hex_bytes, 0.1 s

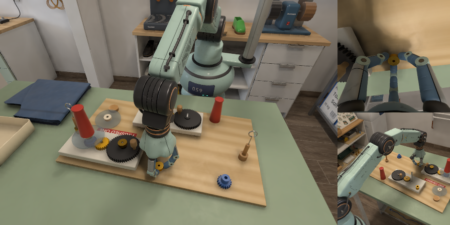R -24 470 313, 0 100 0, 63 0 -77, 24, tips 0 -21 147, 17 10 147, -17 9 147. Base. Camera 1318, 1 65 76, 100 -1 0

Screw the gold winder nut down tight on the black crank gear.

8267F67B68008017C7F398008157F97E67F07F98127ED7FE800800800
